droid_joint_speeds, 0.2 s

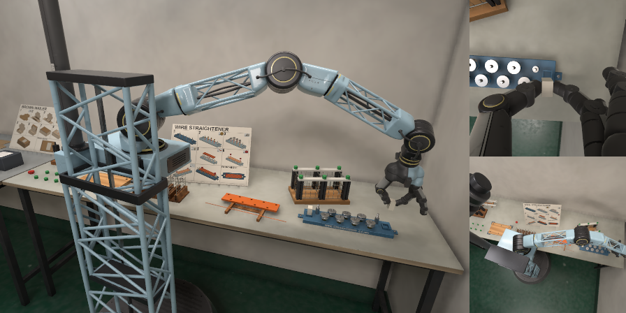R joints 66 67 -19 52 37 65 -9, 382 -852 139, 27 5 -96, 15 -99 -1, 12, tips 0 -20 175, 30 95 177, 0 16 178, -30 95 176. Torso joints 575. Base. Camera -694 -687 653, 85 38 -36, 41 -91 2

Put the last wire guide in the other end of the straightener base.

[0.02, 0.25, 0.02, -0.07, 0.08, -0.18, -0.03, 1.00, 0.000, 0.000, 0.000, 0.000, 0.000, 0.000, 0.000, 0.000, 0.000, 0.000, 0.000, 0.000, 0.003, 0.000, 0.000, 0.00]
